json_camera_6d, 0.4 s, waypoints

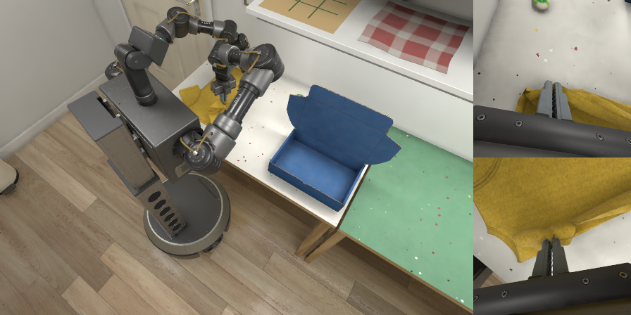R -64 -284 1295, -4 48 87, 86 -43 27, 4. L 115 -418 1413, 51 72 47, -60 69 -40, 3. Base. Camera 1060, -1 -51 -86
{"right": {"position": [-0.064, -0.284, 1.295], "rotation": [-0.511, -0.761, 0.400, 0.859, -0.433, 0.275], "gripper": 0.004}, "left": {"position": [0.115, -0.418, 1.413], "rotation": [0.615, 0.083, -0.784, -0.604, 0.688, -0.402], "gripper": 0.003}, "base": [0.000, 0.000, 0.000]}

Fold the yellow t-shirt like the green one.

{"right": {"position": [-0.040, -0.274, 1.276], "rotation": [-0.574, -0.711, 0.406, 0.819, -0.492, 0.295], "gripper": 0.007}, "left": {"position": [0.129, -0.410, 1.408], "rotation": [0.598, 0.058, -0.800, -0.605, 0.687, -0.403], "gripper": 0.000}, "base": [0.000, 0.000, 0.000]}
